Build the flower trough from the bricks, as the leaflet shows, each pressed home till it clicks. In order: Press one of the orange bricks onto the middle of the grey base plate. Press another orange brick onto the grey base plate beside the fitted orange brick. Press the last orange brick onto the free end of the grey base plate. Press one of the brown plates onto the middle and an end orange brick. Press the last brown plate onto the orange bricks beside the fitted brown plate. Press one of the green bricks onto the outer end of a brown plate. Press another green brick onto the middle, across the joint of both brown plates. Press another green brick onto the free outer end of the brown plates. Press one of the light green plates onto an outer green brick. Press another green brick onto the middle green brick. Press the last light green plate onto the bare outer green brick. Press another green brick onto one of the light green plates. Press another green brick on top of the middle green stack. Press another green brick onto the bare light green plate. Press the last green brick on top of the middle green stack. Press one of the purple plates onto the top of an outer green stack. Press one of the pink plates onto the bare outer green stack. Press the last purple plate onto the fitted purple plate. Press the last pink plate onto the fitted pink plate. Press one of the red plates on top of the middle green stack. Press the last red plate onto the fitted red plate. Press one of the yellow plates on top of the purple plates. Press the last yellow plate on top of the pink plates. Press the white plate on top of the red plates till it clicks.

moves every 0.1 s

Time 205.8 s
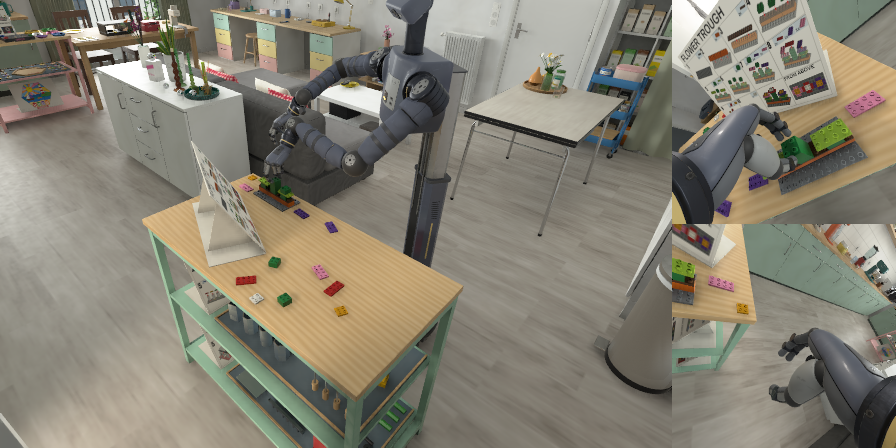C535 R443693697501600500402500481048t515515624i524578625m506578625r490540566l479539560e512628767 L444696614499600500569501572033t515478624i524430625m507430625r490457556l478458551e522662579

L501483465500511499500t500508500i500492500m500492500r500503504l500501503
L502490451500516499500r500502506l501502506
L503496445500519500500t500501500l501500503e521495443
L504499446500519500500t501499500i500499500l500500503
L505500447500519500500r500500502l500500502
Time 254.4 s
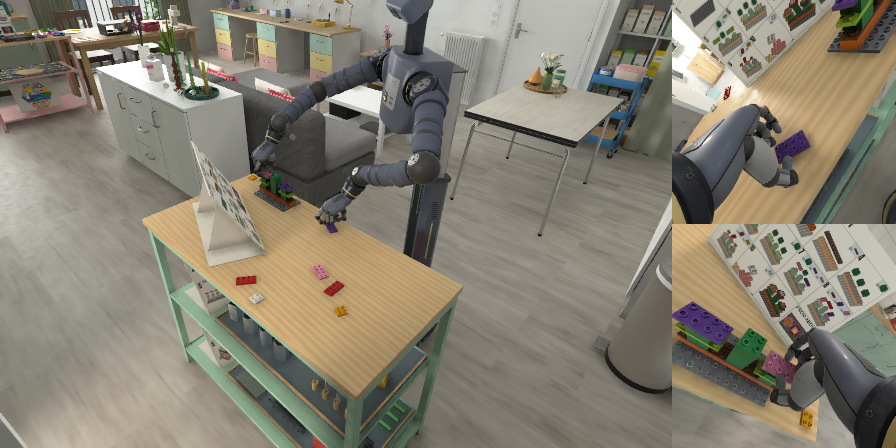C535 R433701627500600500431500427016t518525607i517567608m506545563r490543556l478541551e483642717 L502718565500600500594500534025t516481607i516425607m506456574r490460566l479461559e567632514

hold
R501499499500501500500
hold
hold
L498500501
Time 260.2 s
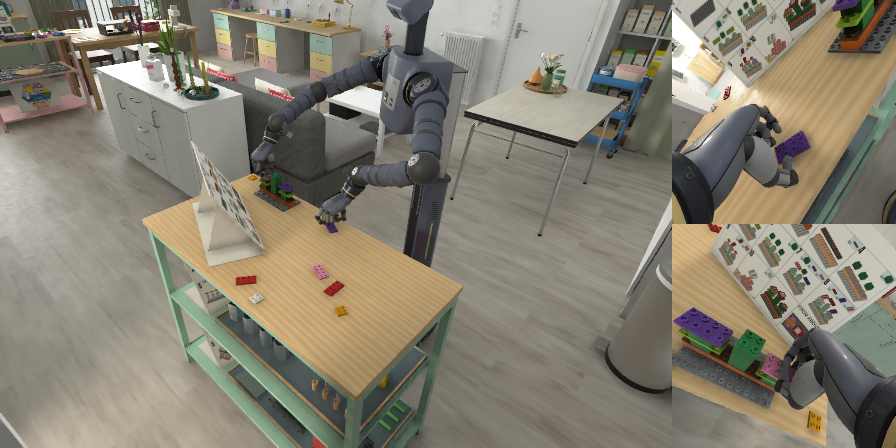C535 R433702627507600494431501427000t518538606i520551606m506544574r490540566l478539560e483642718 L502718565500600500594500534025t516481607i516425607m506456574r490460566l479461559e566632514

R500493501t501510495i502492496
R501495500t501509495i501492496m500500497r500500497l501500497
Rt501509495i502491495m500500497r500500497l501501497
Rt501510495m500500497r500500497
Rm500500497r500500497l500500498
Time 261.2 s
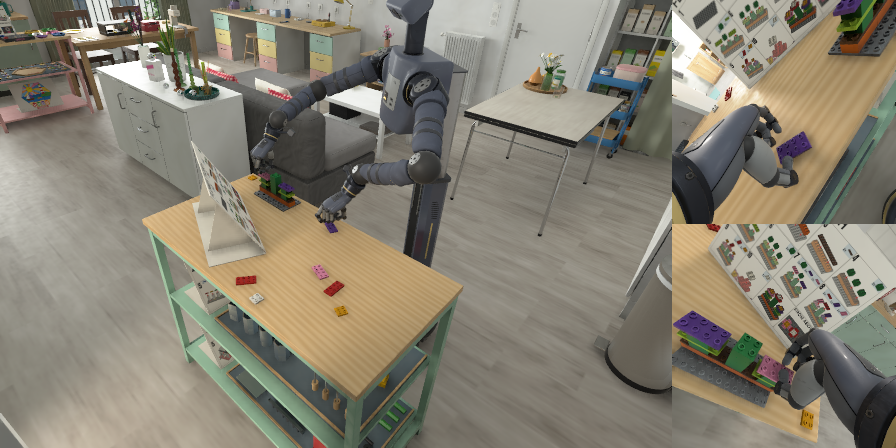C535 R433698627504600497430500428007t517531607i518563608m506544569r490540562l479540556e482641718 L502717565500600500594500534025t516481607i516425607m506456574r490460566l479461559e567632514

R501499491503503503500t499488501i498512500r500499503l500500502 L500506500
R499502493502502502500t500496500
R499503496501501501500l500500502
Rr500501501l500500502
R501500500
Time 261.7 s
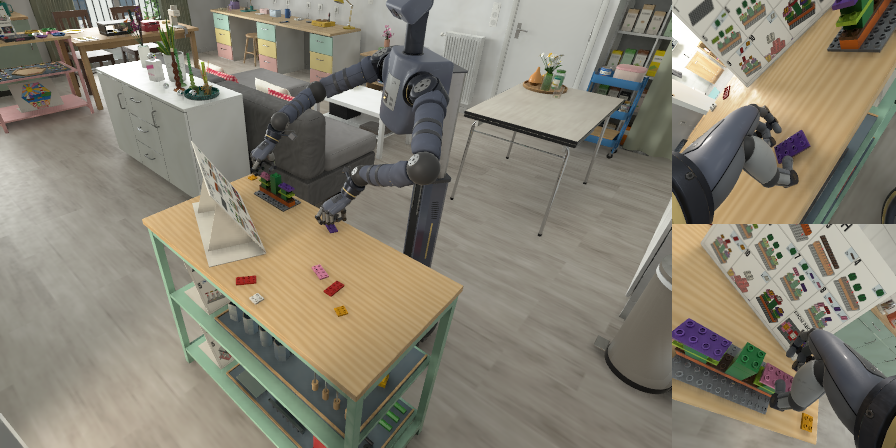C535 R433699623500600500428500431024t517520607i516574608m506543574r490540565l479539559e482641714 L502718565501600500594499534025t516481607i516425607m506456574r490460566l479461559e566632514

L500500500
L500501500
L500507499
L500512499500499501500
L500513499
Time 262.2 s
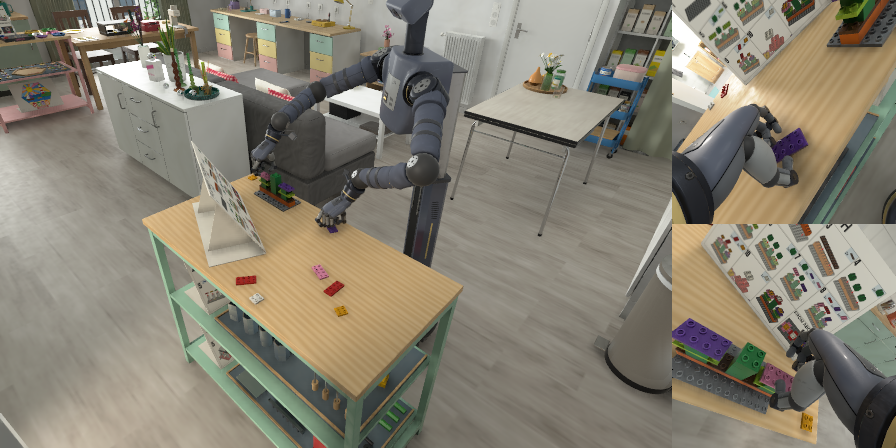C535 R433698623500600500428500431024t517520607i516574608m506543574r490540566l479540559e482641714 L502721565500600500594500535025t516481607i516425607m506456574r490460566l479461559e566634515

L500509500
L500505500
hold
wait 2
Lt501495500i501505500
hold
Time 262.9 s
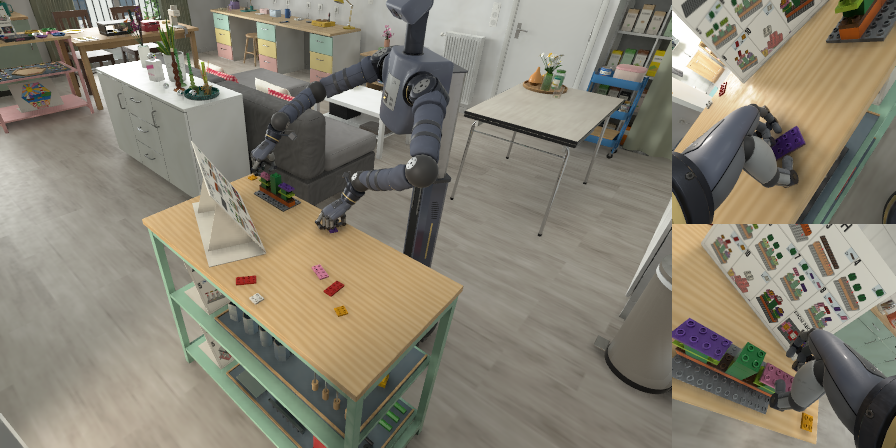C535 R433699624500600500428500430024t517520607i516574608m506543574r490540566l479540559e482641714 L502723564500600500594500535023t516480607i517427607m506456574r490460566l479461559e566635515

Li500505501
Li500505501
Lt500498500i500505500
Lt500498500i500501500
Lt500498499i501503498
Lt500494497i501507496m500500497r500500497l501499498
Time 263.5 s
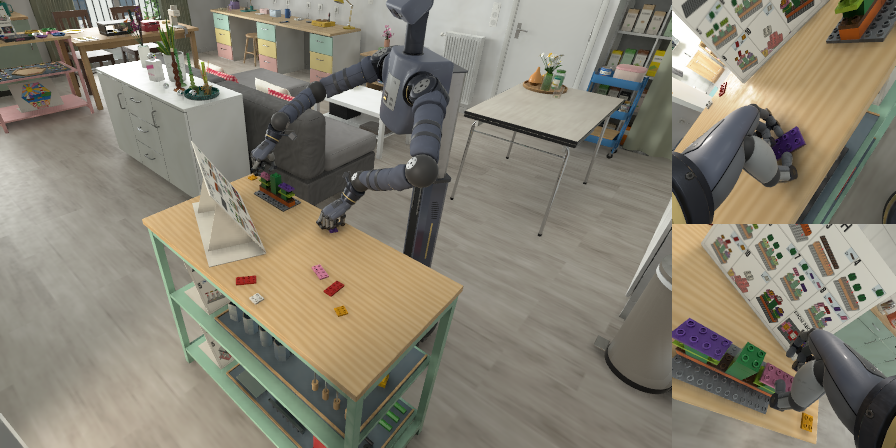C535 R433698624500600500428500430024t517520607i516574608m506543574r490540566l479539559e482641714 L502723565500600500594500535016t517475607i517433608m506456574r490460566l479461559e566635515

Lt501491496i502511495
Lm500500497r500500497l501500497
Lt501489496i502512495m500500497r500500497l500500498
R500499503500501501500 L500498500m500500497l500500498
R500497508500503501500 L500495500m500500497r500500497l500500498
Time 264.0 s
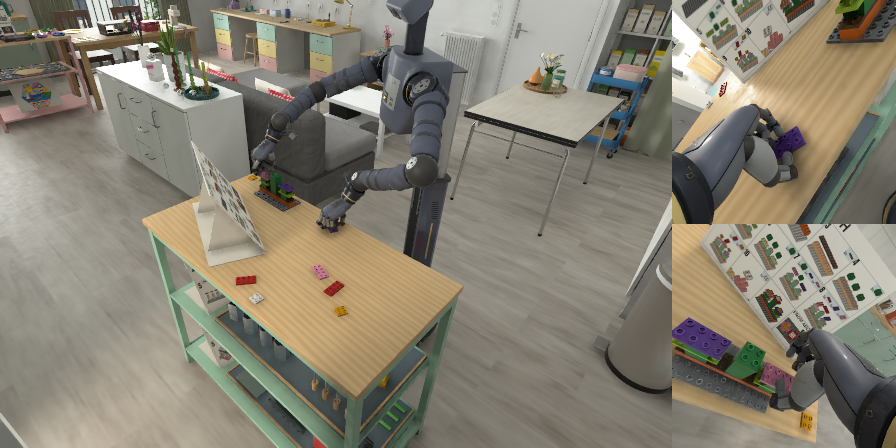C535 R433698624500600500428500431024t517520607i516575608m506543574r490540566l479540559e482642715 L502723564500600500594500535015t518475607i517433608m506456569r490460561l479460556e566635515

R499496516500505500500 L500489500500501500500
R498494523500507500500 L500481501m500500497r500499497l500499498e500488496
R498494523500507500500 L499475502500504500500
R499497517500505500500 L496471504500510500500m500500497r500499498l500499498
R500500509 L493469506500514500500
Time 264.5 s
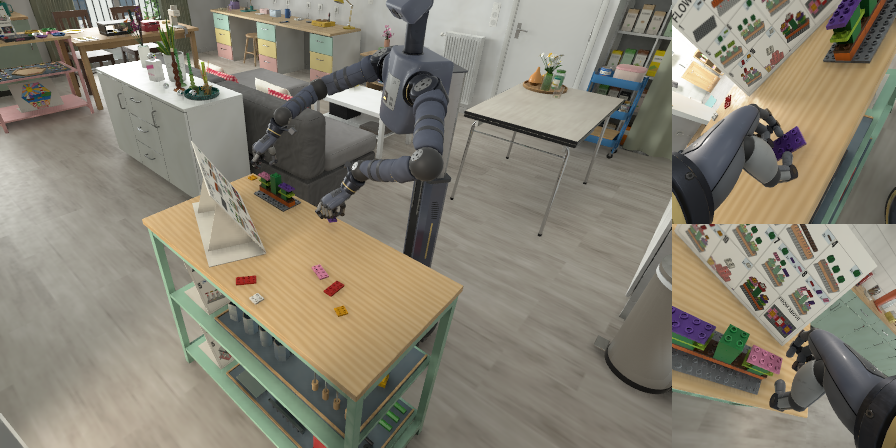C535 R432696634499600500421499439024t517520607i516575608m506543574r490540566l479540559e484641722 L501712565500600500596500528015t518475607i517433608m506456565r490459558l478459553e568628513

R500500503 L489467511500517500500t500489495m500499498r500499498l500499498
L485467515500518500500
L481469519500518500500
L477472522500518500500
L474475523500518500500e476490504
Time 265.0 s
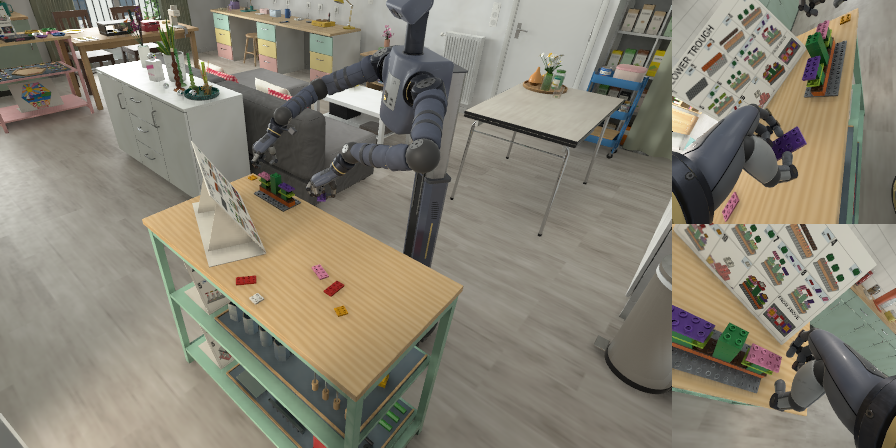C535 R432696634500600500421500439024t517520607i516575608m506543574r490540566l479540559e484641723 L491694575500600500600500492016t518475607i517433608m506455563r490458556l478458551e564621512

L472478523500518500500e472487505
L470481524500518500500
L468486524500518500500
L466490523501518500500
L465497524501518500500
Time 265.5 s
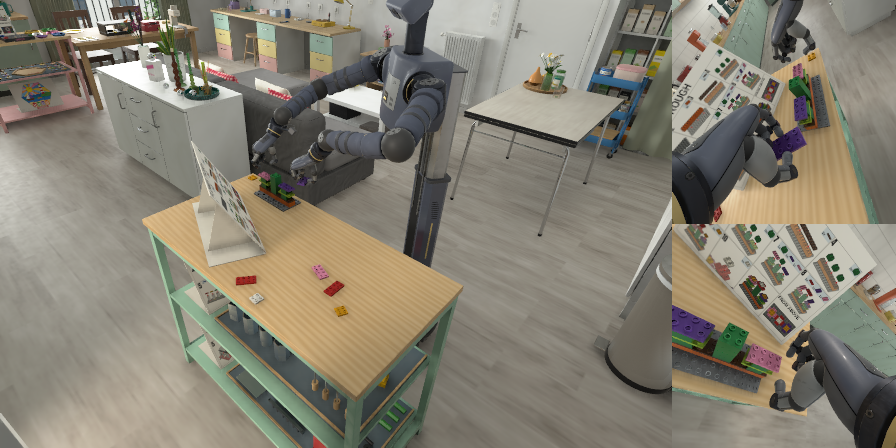C535 R432696634499600500421500439024t517520607i516575608m506543574r490540566l479540559e484641723 L473686587500600500591500459016t518475607i517433608m506455563r490458556l478458551e547616516

L466505526500518500500
L470510528500518500500
L474512529500517501500
L478513527500515501500
L483514523500511500500e476504522
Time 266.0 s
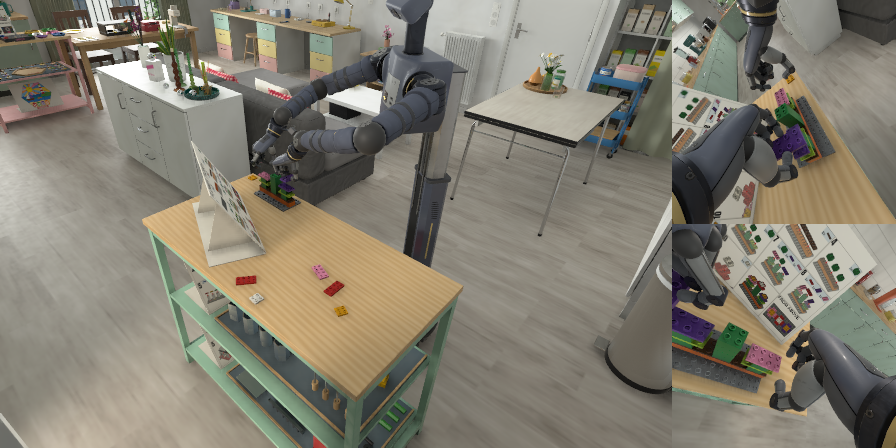C535 R432696634500600500421500439024t517520607i516575608m506543574r490540566l479540559e484641723 L458692602500600500575500433016t518475607i517433608m506455563r490458556l478458551e528617529

L489514515500506500500e484504516
L495514507
L500512501500501501500
hold
hold
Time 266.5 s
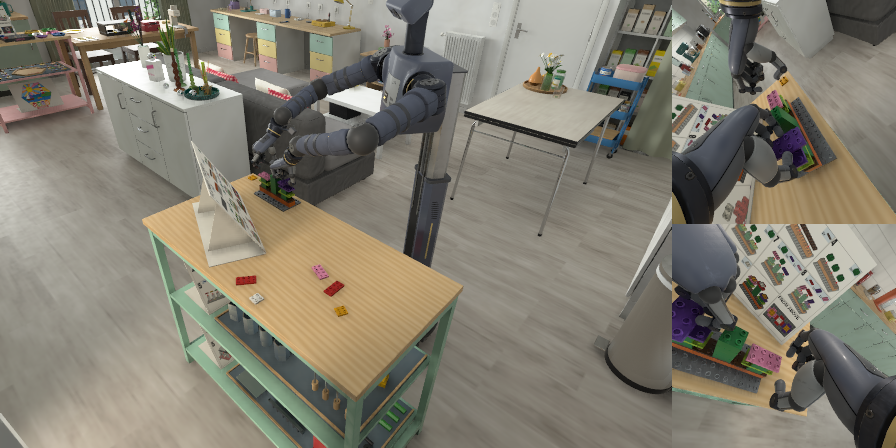C535 R432696634500600500421500439024t517520607i516575608m506543574r490540566l479540559e484641723 L456698605500600500572500430016t518475607i517433608m506455563r490458556l478458551e523619533

hold
hold
L500501500504500501500
L500503499508500501500
L500504497510501502500
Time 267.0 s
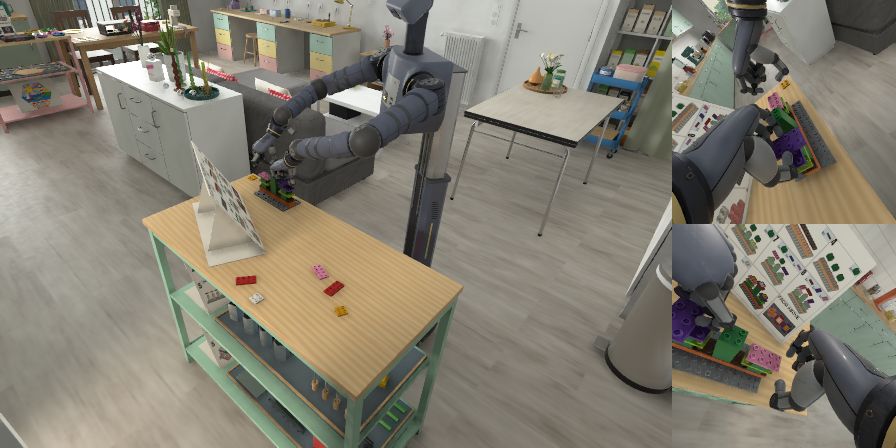C535 R432696635500600500421500439024t517520607i516575608m506543574r490540566l479540559e484641723 L456698605499600505572505430016t518475607i517433608m506455563r490458556l478458551e525621532

L500503497510501502500
L500503499509501502500
L500503499508500502500
L500502499506500501500
hold
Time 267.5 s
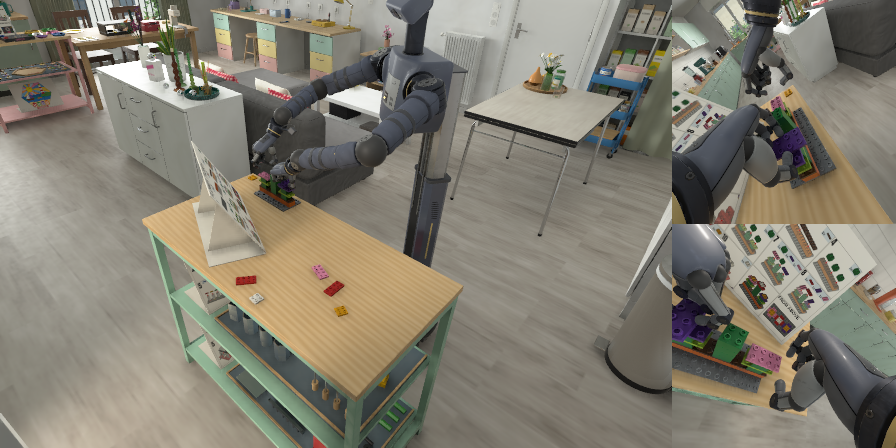C535 R432696634500600500421500439024t517520607i516575608m506543574r490540566l479540559e484641723 L456700605496598521570518431016t518475607i517433608m506455563r490458556l478458551e530627530

L500500500
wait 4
L501500500
hold
hold
hold
L500500500500501500500
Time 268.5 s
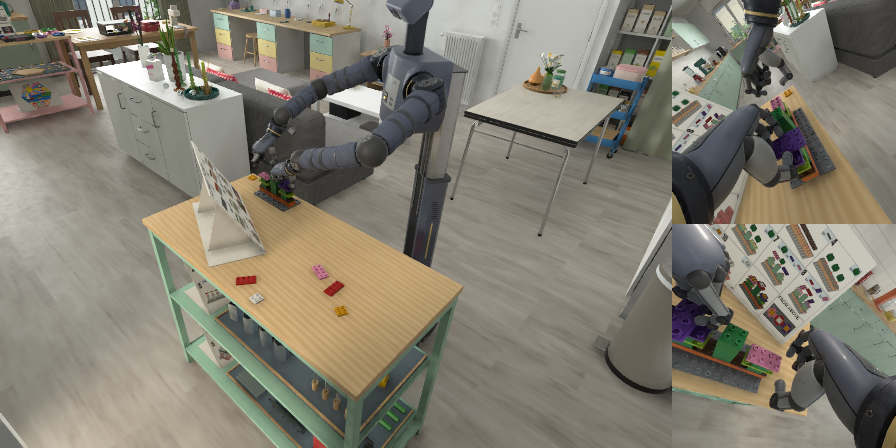C535 R432696634500600500421500439024t517520607i516575608m506543574r490540566l479540559e484641723 L456700605496598521570518431016t518475607i517433608m506455563r490458556l478458551e530627530

L500501499501502499500
L500503499
L500504500
Lt499489495i502512496r499499500
hold
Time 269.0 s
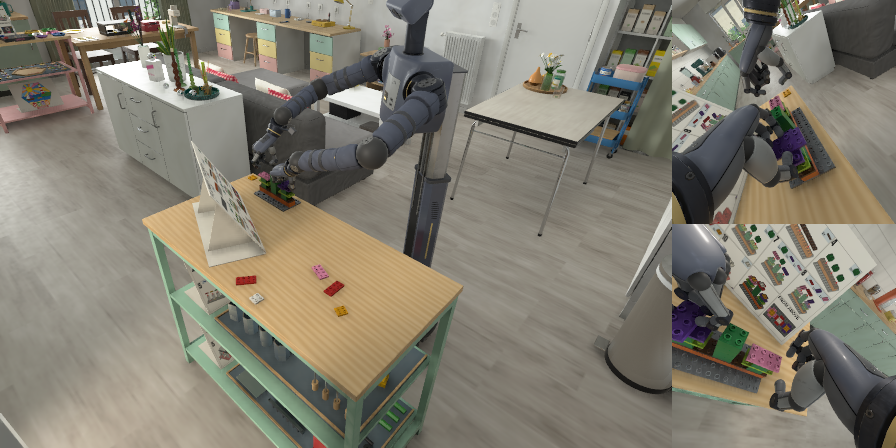C535 R432696634500600500421500439024t517520607i516575608m506543574r490540566l479540559e484641723 L456701604497597522569518430016t518475607i517433608m506455563r490458556l478458551e530629530

hold
hold
L500501500t500492497i502510496
L500500500t500497499i501504499
L500498500t500501500i500499500
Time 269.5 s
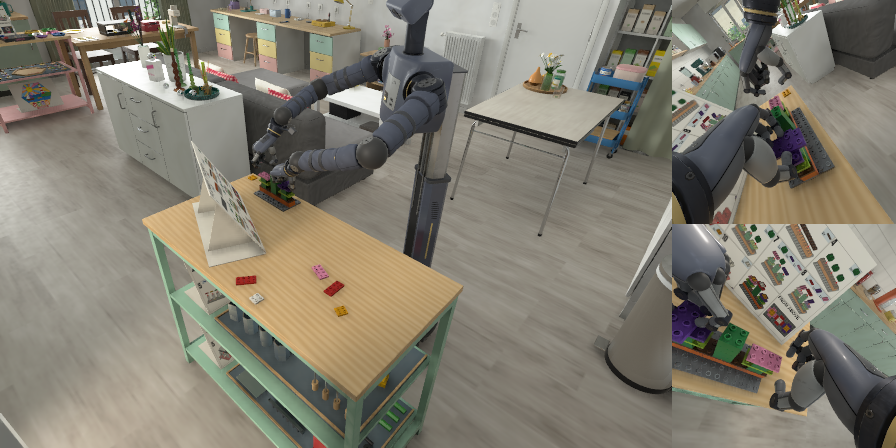C535 R432696634500600500421500439024t517520607i516575608m506543574r490540566l479540559e484641723 L456701604497597522569518430015t517474606i517433609m506455563r490457556l478458551e530629530

L500496500t500503500i499498500
L500493500t499504500i499496500
L500491500i499495499m500501503r500501502l500501502
L500494500t500501500i500497499m500501507r501503504l500501503
Li500499499m500502507r500502506l501503504
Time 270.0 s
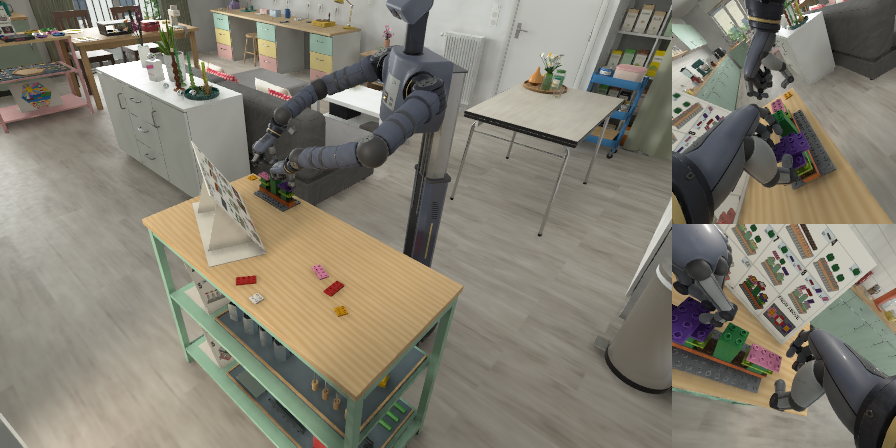C535 R432696634500600500421500439024t517520607i516575608m506543574r490540566l479540559e484641723 L456698604497597522569518430021t516478606i516428609m506456565r490458557l478459552e530627529

Lm500500506r500501504l501501505
Lm500500504
L500499500499500500500t500496500i500505500m500499504r500500504l500500504
L500497501494500499500t501495500i501505500r500500504e489482504
L498494502488499498500i501505500
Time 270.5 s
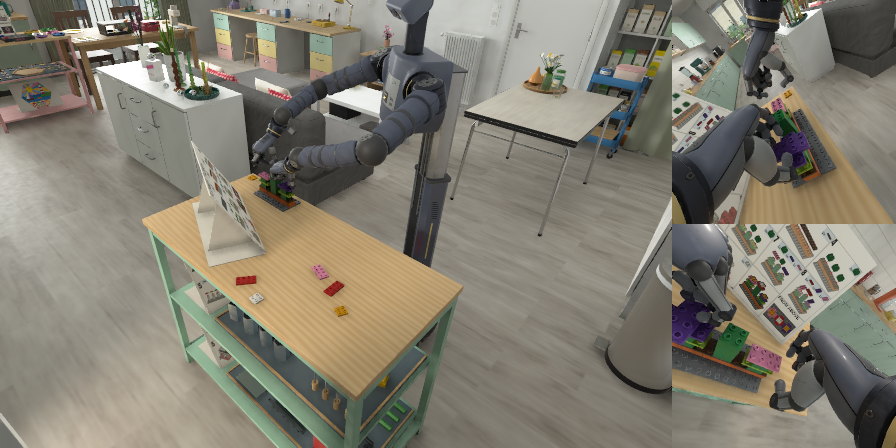C535 R432696634500600500421500439024t517520607i516575608m506543574r490540566l479540559e484641723 L456698604497598519569515430016t517475606i517432608m506456574r490460565l478461559e529624530

L497494502485499498500t500498500i501505500
L497497502486501498500t500499500i501505500
L498499500491511499500t500498500i501505500
L499499499496521500500t500497500i500505500
L500499499499526501500t500496500i500505500e501521504
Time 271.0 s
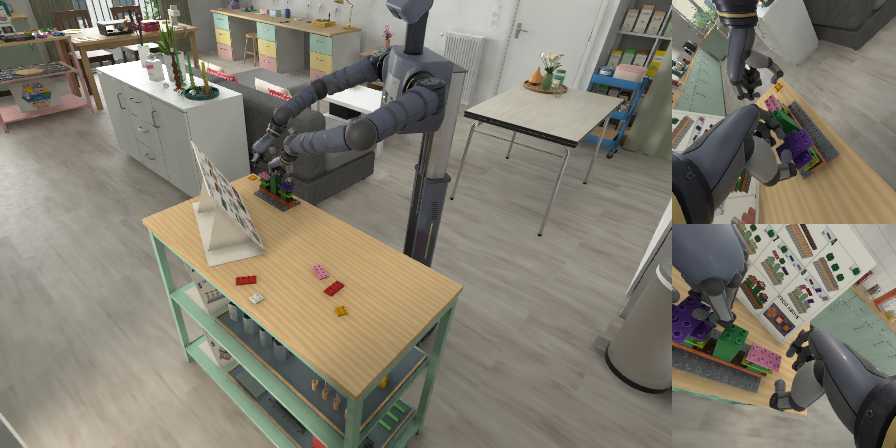C535 R432696635500600500421500439024t517520607i516575608m506543574r490540566l479540559e484641723 L455696604500600499558499419009t517471607i518439608m506456575r490460566l478461559e522617535

L500500500500530500500t500496500i500505500e502534508
L500500500500537500500t500496500i501505500e497538517
L500500500501544500500t500496500i501505500
R500500501 L500501500500549500500t500496500i501505500
L500500501500552500500t500497500
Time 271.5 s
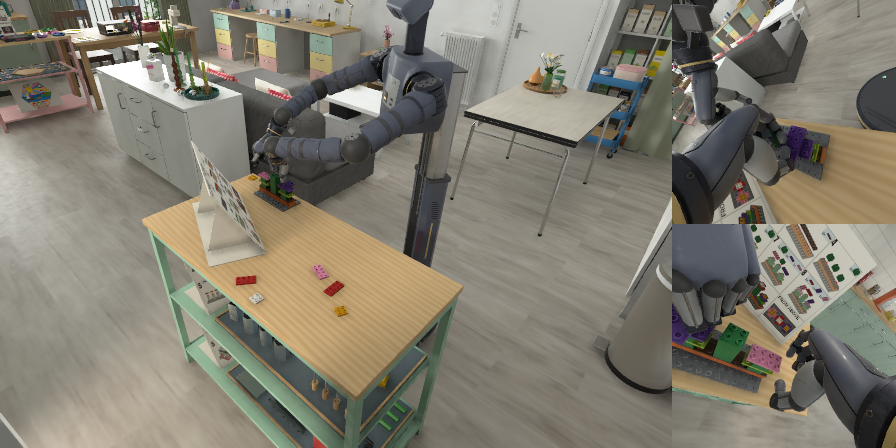C535 R432696634500600500421500439024t517520607i516575608m506543574r490540566l479540559e484641723 L455696604500600500490500401000t517465607i519447608m507456575r490460566l478461559e517631545

L500500501500552500500t500497499i500502499
L500500500499549500500t500496499
L500499500499531500500t500496500e483491536
Lt500496500
Lt500496500i500501500
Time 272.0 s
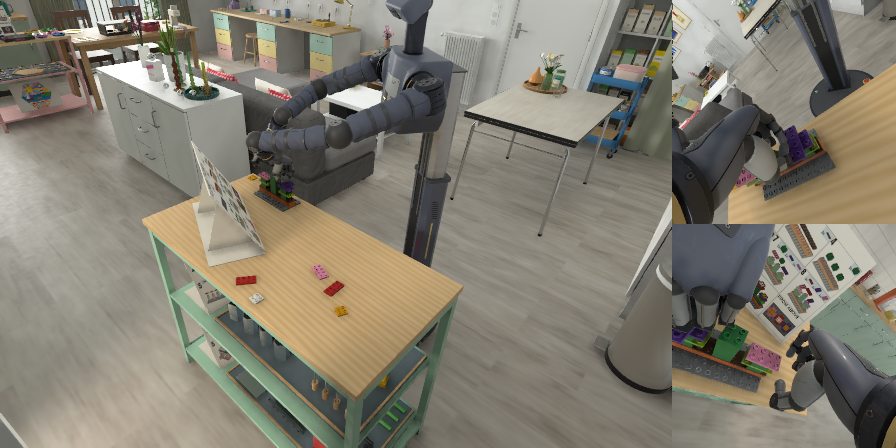C535 R432696635500600500421500439024t517520607i516575608m506543574r490540566l479540559e484641723 L455696604500600501431501428000t517461607i519448608m507456575r490460566l478461559e506629565

Lt500499499i500502499m500500499
Lt501496497i501506497m500500497r500500498l501500498
Lt502492494i502510494r500500497
Lt502489493i502510493m500500497r500500497l501499497
L499500500m500500497r500500497
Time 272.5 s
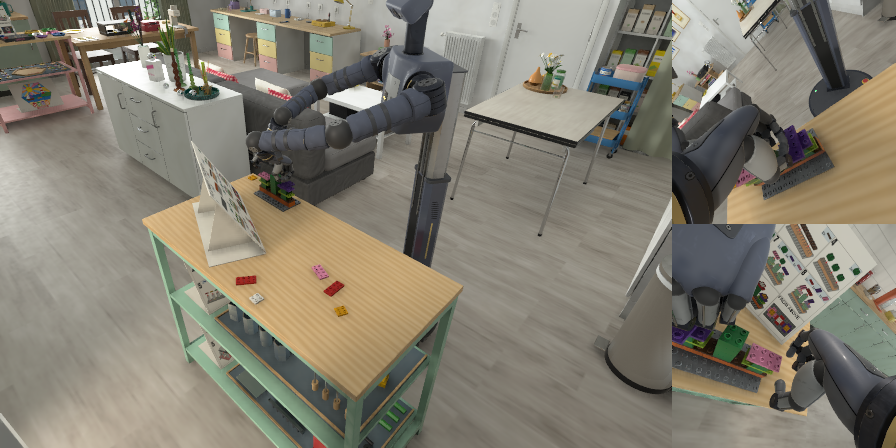C535 R432696635500600500421500439024t517520607i516575608m506543574r490540566l479540559e484641723 L455696604500600500431500428000t518460606i520450607m507456571r490460563l479461557e506629565

Lm500500497r500500497l501500498
Lt501489494m500500497r500500497l500500498
Lm500500497r500500497l500500498
Lm500500497r500499497l500500498
L501504501m500500497r500499497l500499498
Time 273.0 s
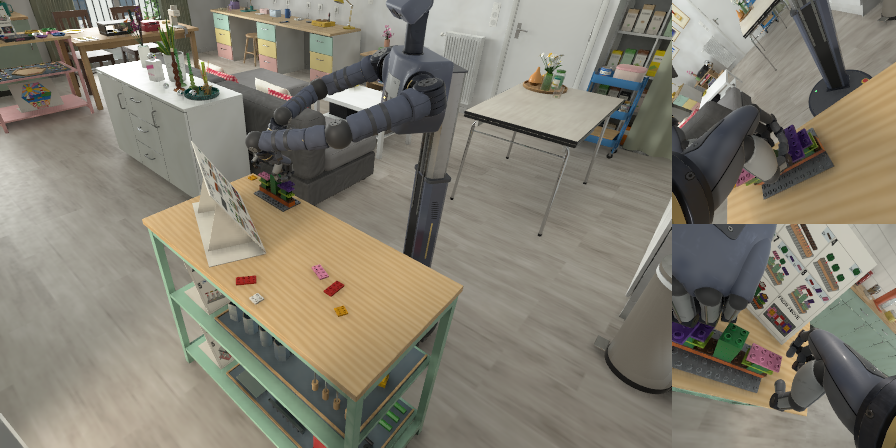C535 R432696634500600500421500439024t517520607i516575608m506543574r490540566l479540559e484641723 L454696604500600500431500428000t518460606i520450607m507456566r490460559l479460554e506629565

L503510503499501500500m500500497l500499498
L503514504r500499498
L502513502m500499498l500499499
L501511501r499499499l500499499
L501514500r499498499
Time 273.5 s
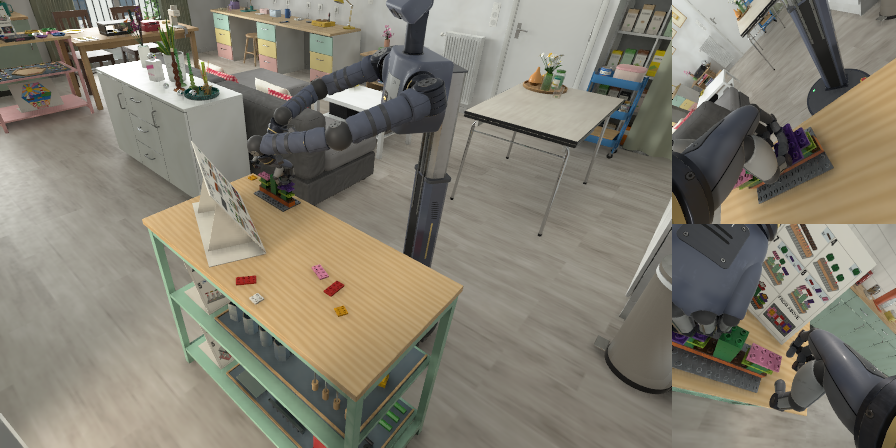C535 R432696635499600500421500439024t517520607i516575608m506543574r490540566l479540559e484641723 L455701605500600500430500428000t517459605i520450607m507455563r490458556l478459551e506632567

L501517500
L501520500i501510495
L501521500
L501521500
L501518500i501509497
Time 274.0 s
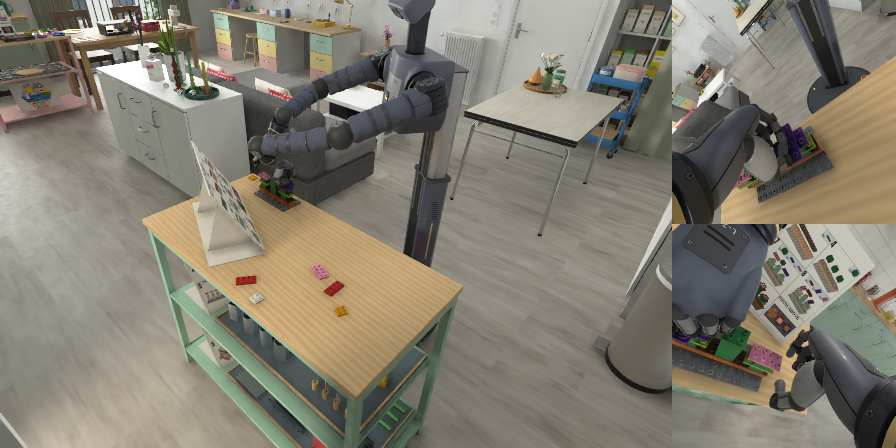C535 R433696635499600500421499439024t517520607i516575608m506543574r490540566l479540559e484641723 L455701605499600500431499428000t518460603i520450605m507455563r490457556l478458551e506632568

L501512500
L500505500
L500498500
L500494500
L500492500
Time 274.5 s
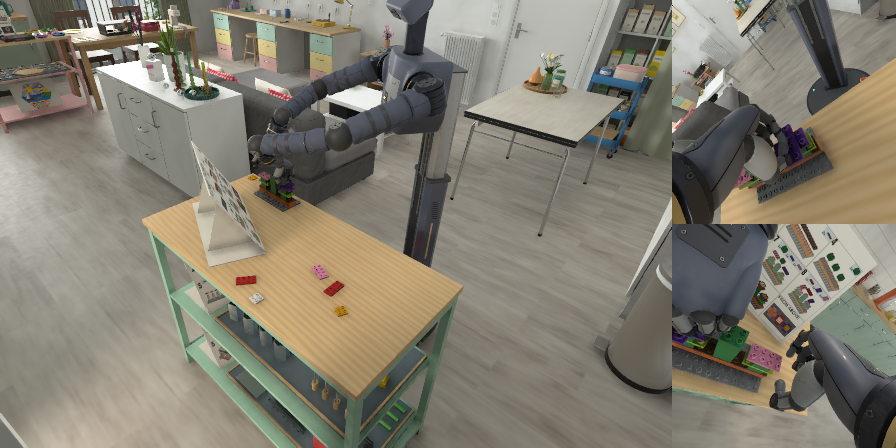C535 R432696635500600500421500439024t517520607i516575608m506543574r490540566l479540559e484641723 L455700605500600499430499428000t517459606i519450607m507455563r490457556l478458551e506632567

L500493500i502510494
hold
hold
hold
hold
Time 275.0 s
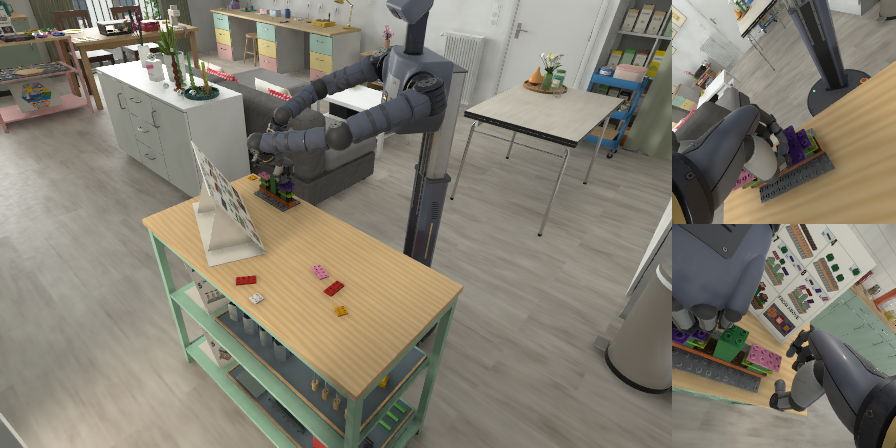C535 R432696635500600500421500439024t517520607i516575608m506543574r490540566l479540559e484641723 L455698605500600500430500428000t517459606i520450607m507455563r490457556l478458551e506631566

hold
L501500500
L502500500
hold
L500500499
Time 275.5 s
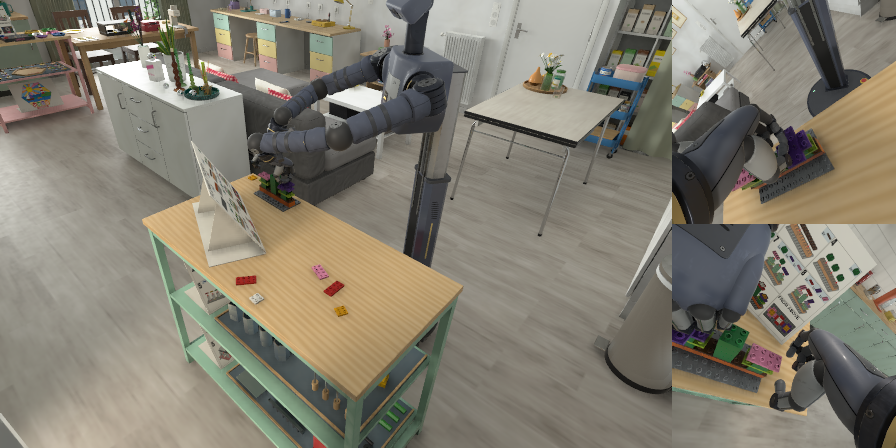C535 R432696634500600500421500439024t517520607i516575608m506543574r490540566l479540559e484641723 L456698605500600500430500428000t517459606i520450607m507455563r490457556l478458551e507631566

hold
hold
R499497500500502500500 L500495500t501492495i501507495m500500501r500500501
R497495501500505500500 L501491499500499500500t500502499i499494499m500501505r500501502l501502502e500493493
R493493499500509500500e496496494 L505491493500495500500t499516501i497481501m500501509r500502505l501503505
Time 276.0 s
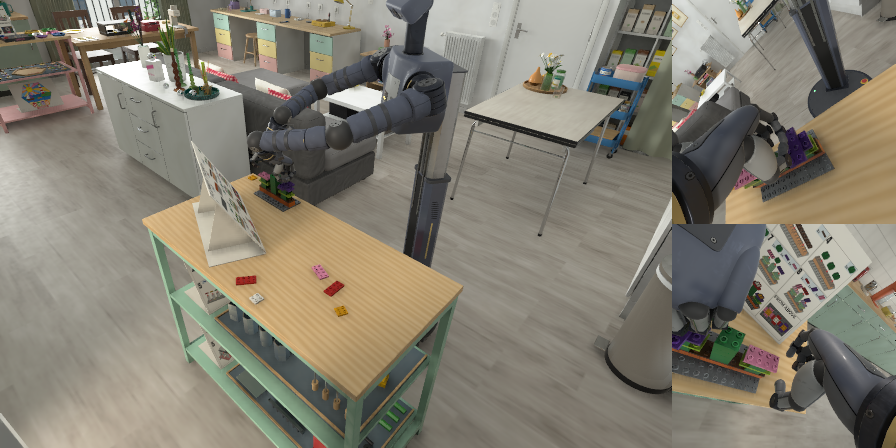C535 R431695635500600500419500442024t517520607i516575608m506543574r490540566l479540559e484641723 L456696605500600499431500428000t517459606i521449607m507455564r490457557l478459551e506630564

R490494497500513500500 L509493486500491500500t499520502i497478501m499499507r500502508l501502508
R487495493500515500500 L510494479501486500500t500517502i497483501m499500506
R486497491500516500500 L511495477501483500500t500509500m500501504r500501505l500500503
R486498493500515500500 L512497478500482500500r500500502l500500501
R487500498501513500500 L512499481500483500500t500501499r500500501
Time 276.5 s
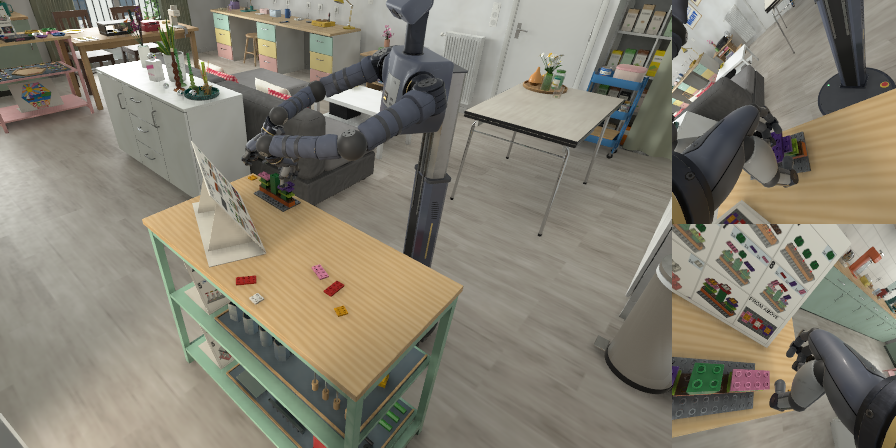C535 R424693631500600500405500468024t517520607i516575608m506543574r490540566l479540559e482641714 L462693594500600499454499411024t516481607i516426608m506457574r490460566l479461559e516629546

R490500502501509500500 L511500486501485500500
R493500503500505500500 L510501490501487500500e518499478
L508503493500490500500e512499485
L505503495500494500500e508500491
L503502498
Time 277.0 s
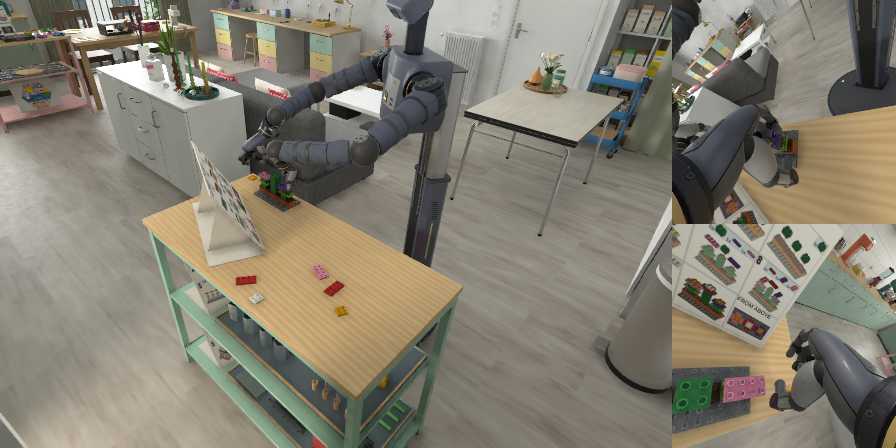C535 R421693632501600500403501474024t517520607i516575608m506543574r490540566l479540559e481641711 L466694589500600500472500404024t517481607i516426608m506457574r490460566l479461559e525630535

hold
L500500500
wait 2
B500500505
B500500513
B500500523
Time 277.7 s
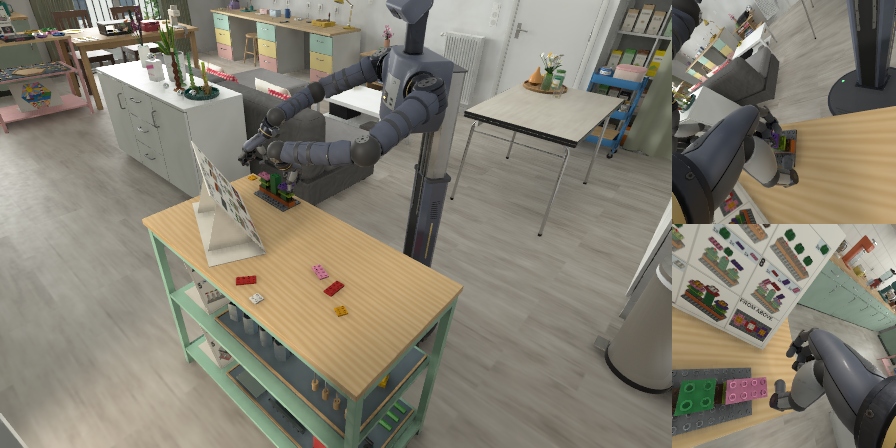C535 R421693630501600500404500473024t517520607i516575608m506543574r490540566l479540559e480641710 L467694588500600500473500404024t517481607i516426608m506457574r490460566l479461559e527630534

B500500531
R501500498 L501500498 B500500540
R501500498 B500500548
L501500499500499500500 B500500556
B500500562
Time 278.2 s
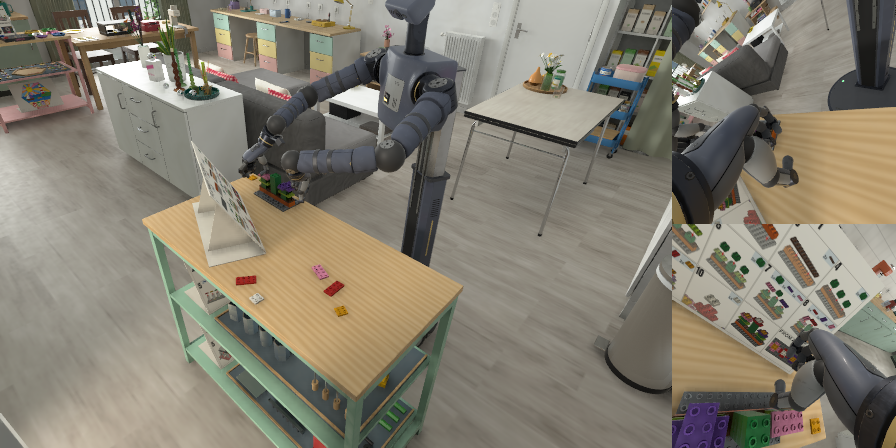C535 R427693604501600500409501458024t517520607i516575608m506543574r490540566l479540559e472641692 L479695570500600500489500401024t517481607i516426608m506457574r490460566l479461559e546630526

R500499499 B500500567
B500500572
L501500500 B500500576
R501500500 B500500579
B500500581
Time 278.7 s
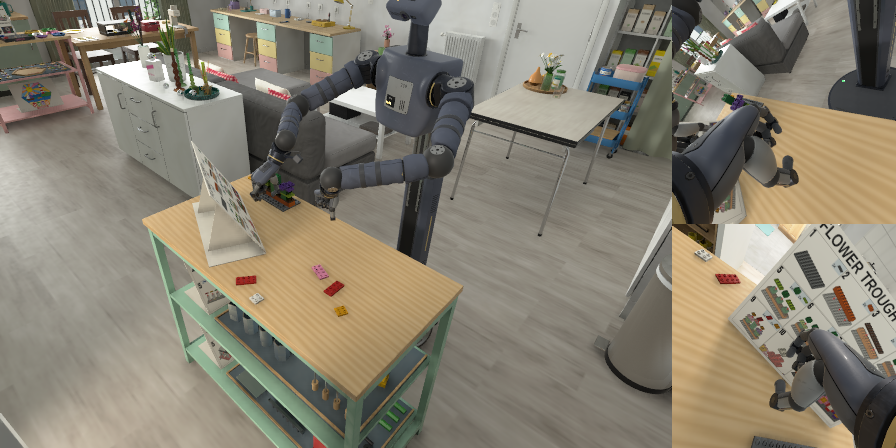C535 R443693566500600500422501437024t517520607i516575608m506543574r490540566l479540559e465641660 L501695546500600500514500401024t517481607i516426608m506457574r490460566l479461559e581630520

R501500500 B500500582
B500500582
B500500581
B500500579
B500500575
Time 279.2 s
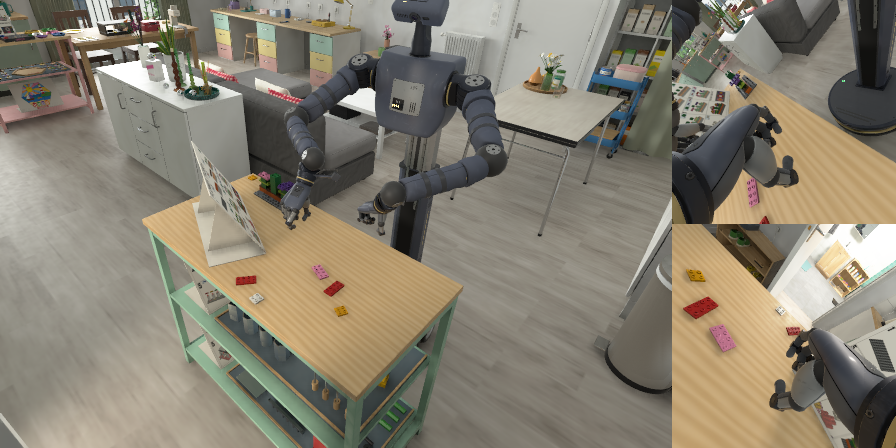C535 R478693524500600501448501415024t517520607i516575608m506543574r490540566l479540559e467641623 L540695524500600500546500411024t517481607i516426608m506457574r490460566l479461559e620630525

B500500570
B500500564
B500500558
R499499501 B500500552
B500500544
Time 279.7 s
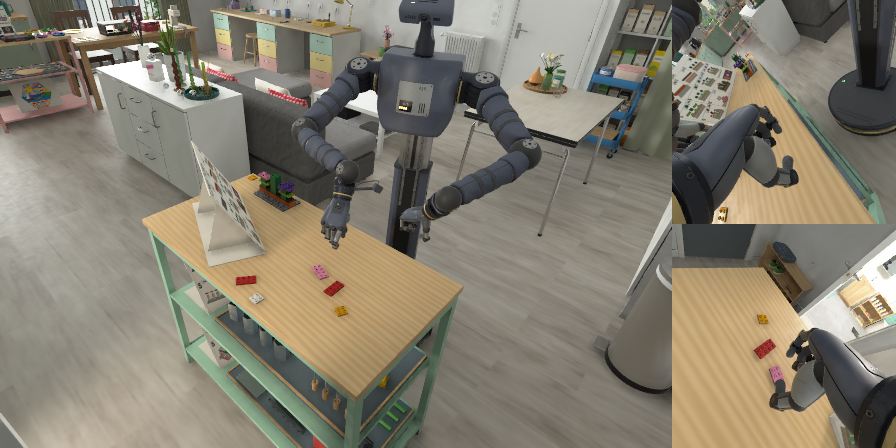C535 R508693504500600501467501406024t517520607i516575608m506543574r490540566l479540559e477641596 L568695517500600500564500423024t517481607i516426608m506457574r490460566l479461559e649630537

R499500501 B500500535
L499499500 B500500527
R498500501 L498499500 B500500518
R497500501 L498500500500501500500 B500500509
hold
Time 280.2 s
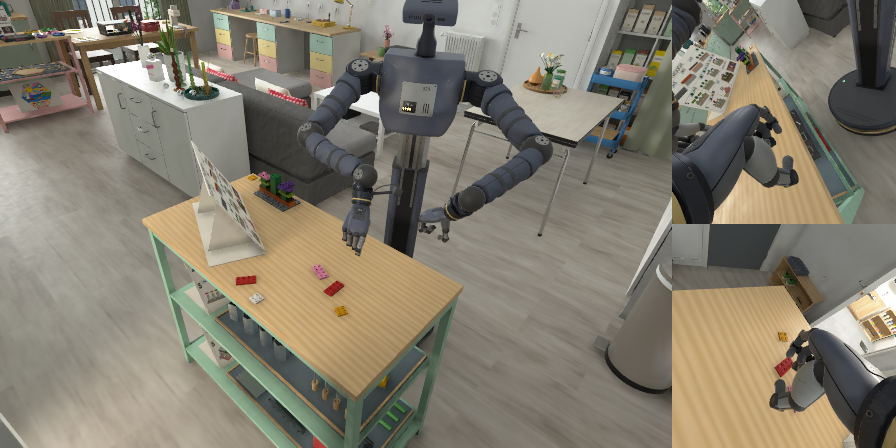C535 R524693497500600501478500403024t517520607i516575608m506543574r490540566l479540559e482641587 L583695516500600500571500430024t517481607i516426608m506457574r490460566l479461559e658630543

L499500501
hold
hold
R494499504500503500500
R487500507500506500500
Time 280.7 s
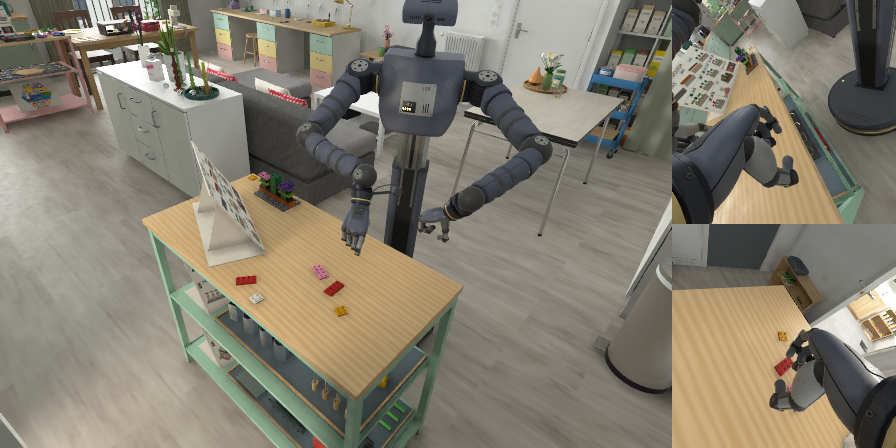C535 R523693497500600501477501403024t517520607i516575608m506543574r490540566l479540559e481641587 L582695517500600500571500430024t517481607i516426608m506457574r490460566l479461559e658630543

R480506509500510500500
R476513509500514500500
R476518504500517500500
R477521500500518500500 L500500500
R478520499500519501500
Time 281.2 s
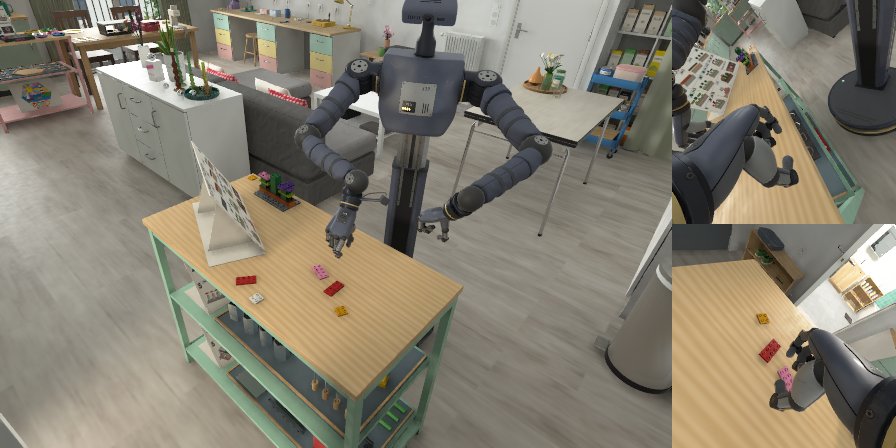C535 R510700500501600500451501413024t517520607i516575608m506543574r490540566l479540559e480645591 L582695517500600500571500430024t517481607i516426608m506457574r490460566l479461559e658630543

R479518500500519501500
R479516501500519500500
R479515503500519500500e507504497
R481515505500519501500e507503497
R482515505500519501500
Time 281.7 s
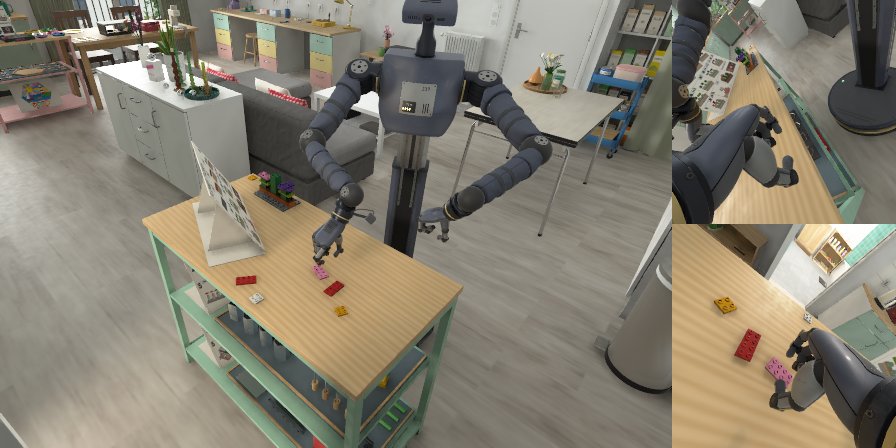C535 R499709501500600500424500435024t517520607i516575608m506543574r490540566l479540559e484648590 L582695517500600500571500430024t517481607i516426608m506457574r490460566l479461559e658630543

R485515505500517500500
R489514504500514500500
R492514503500509501500
R495513502
R497508501
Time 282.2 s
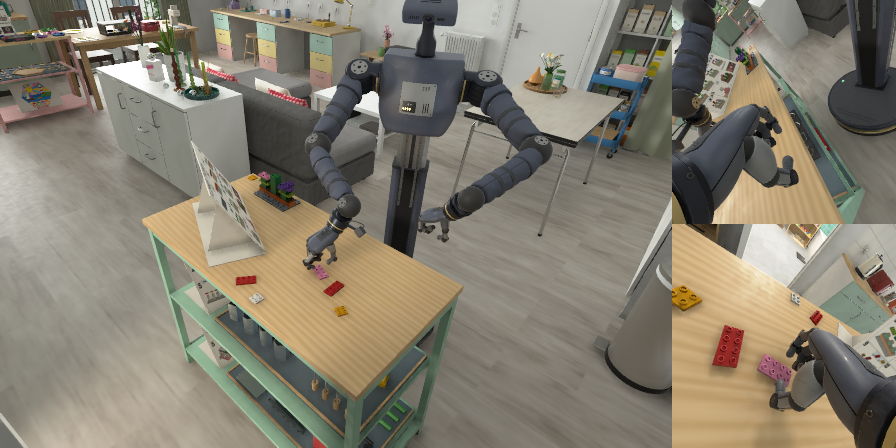C535 R493717503500600501412500453024t517520607i516575608m506543574r490540566l479540559e488651589 L582695517500600500571500430024t517481607i516426608m506457574r490460566l479461559e658630543

hold
R500500500
hold
R500501500
R500507500
R501513500499500500500
R501513500
